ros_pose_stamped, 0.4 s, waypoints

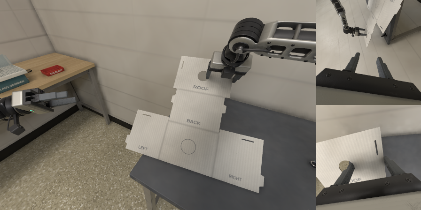R 489 -395 225, 48 -34 -81, -58 -81 0, 87. L 549 167 202, 0 -100 0, 59 0 -81, 50. Base. Head -17 40. Camera 122 -24 466, 73 -22 -64, -29 -96 0
right_pose: {position: {x: 0.4890, y: -0.3950, z: 0.2246}, orientation: {x: 0.905, y: -0.290, z: 0.295, w: 0.095}}
right_gripper: {position: 0.0873}
left_pose: {position: {x: 0.5490, y: 0.1675, z: 0.2018}, orientation: {x: 0.219, y: 0.671, z: -0.673, w: 0.218}}
left_gripper: {position: 0.0498}
base: {forward: 0.0000, left: 0.0000, turn_left: 0.000}
head: {pan: -0.293, tilt: 0.696}

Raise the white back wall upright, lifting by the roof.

right_pose: {position: {x: 0.4972, y: -0.3849, z: 0.2244}, orientation: {x: 0.905, y: -0.290, z: 0.296, w: 0.094}}
right_gripper: {position: 0.0773}
left_pose: {position: {x: 0.5501, y: 0.1619, z: 0.2020}, orientation: {x: 0.220, y: 0.671, z: -0.673, w: 0.218}}
base: {forward: 0.0000, left: 0.0000, turn_left: -0.027}
head: {pan: -0.289, tilt: 0.694}
